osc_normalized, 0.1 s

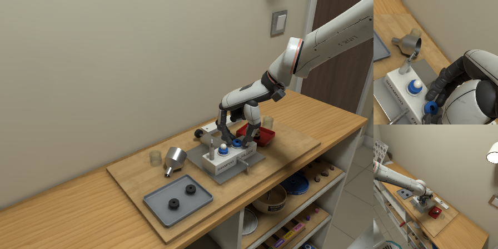R 557 -18 88, -2 2 -100, 91 42 -1, 23, tips 21 42 177, 33 86 178, 8 86 177, -14 61 80, -31 59 72. Base. Camera 63 507 577, 70 -49 -52, -59 -81 -4

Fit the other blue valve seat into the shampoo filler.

[0.001, -0.004, 0.004, 0.000, 0.000, 0.000, 0.53, 0.000, -0.020, 0.006, 0.000, 0.029, 0.006, 0.000, 0.039, 0.006, 0.004, -0.007, 0.013, -0.004, -0.006, 0.012, 0.000, 0.000, 0.000]
